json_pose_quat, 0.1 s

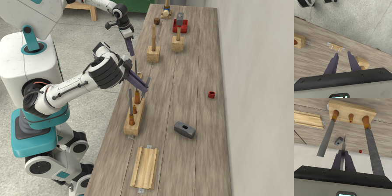R 483 -169 1013, 60 -33 -72, 48 88 0, 14. L 544 219 957, 17 0 -98, 1 100 0, 39. Base. Camera 175 -1013 1813, 26 68 -69, 93 -36 0
{"right": {"position": [0.483, -0.169, 1.013], "rotation": [0.360, 0.228, 0.900, -0.093], "gripper": 0.014}, "left": {"position": [0.544, 0.219, 0.957], "rotation": [0.088, 0.003, 0.996, -0.001], "gripper": 0.039}, "base": [0.000, 0.000, 0.000]}

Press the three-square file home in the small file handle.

{"right": {"position": [0.446, -0.133, 1.021], "rotation": [0.448, 0.225, 0.857, -0.119], "gripper": 0.008}, "left": {"rotation": [0.088, 0.003, 0.996, -0.002]}}
